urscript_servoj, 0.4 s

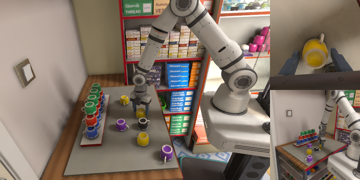R joints -1 37 121 -1 22 108, 502 6 851, 0 0 -100, -96 28 0, 68. Torso joints 539. Base. Camera 366 706 1441, 20 -83 -53, -98 -21 -4
servoj([-0.0163, 0.6489, 2.1179, -0.0115, 0.3775, 1.8810])
rq_move(98)
set_torso([0.539])
set_base([0.000, 0.000, 0.0000])

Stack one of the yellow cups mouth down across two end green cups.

servoj([-0.0116, 0.6477, 2.1180, 0.0115, 0.3775, 1.8549])
rq_move(154)
